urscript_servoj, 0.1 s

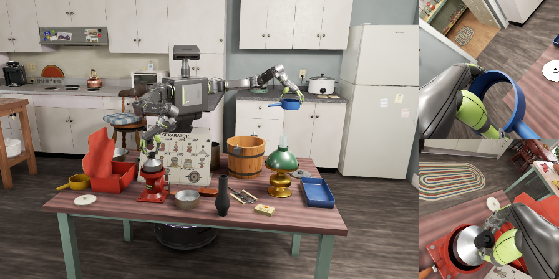R joints 78 50 -68 58 41 -107 104, 538 -545 238, 1 0 -100, -27 -96 0, 29, tips 12 23 124, 25 67 125, 6 68 126, -10 43 56, -22 42 51. L joints 97 51 -72 73 60 -87 43, 612 407 397, -1 0 -100, -89 -45 0, 96, tips 16 19 120, 21 -110 122, 4 -109 125, -12 -105 123, -28 -103 103. Torso joints 430. Base. Camera 1826 -1192 748, -75 59 -30, 61 79 1
servoj([1.3542, 0.8737, -1.1900, 1.0150, 0.7083, -1.8732, 1.8205]) # right
rq_move(177) # right
set_thumb([0.012, 0.023, 0.124]) # right
set_index([0.025, 0.067, 0.125]) # right
set_middle([0.006, 0.068, 0.126]) # right
set_ring([-0.010, 0.043, 0.056]) # right
set_little([-0.022, 0.042, 0.051]) # right
servoj([1.6868, 0.8931, -1.2546, 1.2693, 1.0534, -1.5231, 0.7536]) # left
rq_move(0) # left
set_thumb([0.016, 0.019, 0.120]) # left
set_index([0.021, -0.110, 0.122]) # left
set_middle([0.004, -0.109, 0.125]) # left
set_ring([-0.012, -0.105, 0.123]) # left
set_little([-0.028, -0.103, 0.103]) # left
set_torso([0.430])
set_base([0.000, 0.000, 0.0000])

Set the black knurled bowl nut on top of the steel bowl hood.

servoj([1.3566, 0.8635, -1.1854, 0.9979, 0.7052, -1.8891, 1.8346]) # right
rq_move(155) # right
set_thumb([0.013, 0.018, 0.124]) # right
set_index([0.024, 0.074, 0.125]) # right
set_middle([0.006, 0.075, 0.125]) # right
set_little([-0.021, 0.042, 0.051]) # right
servoj([1.6875, 0.8951, -1.2540, 1.2723, 1.0543, -1.5250, 0.7546]) # left
set_thumb([0.013, 0.005, 0.123]) # left
set_index([0.020, -0.092, 0.126]) # left
set_middle([0.005, -0.096, 0.127]) # left
set_ring([-0.011, -0.099, 0.124]) # left
set_little([-0.028, -0.103, 0.104]) # left
set_base([0.000, 0.000, 0.0001])
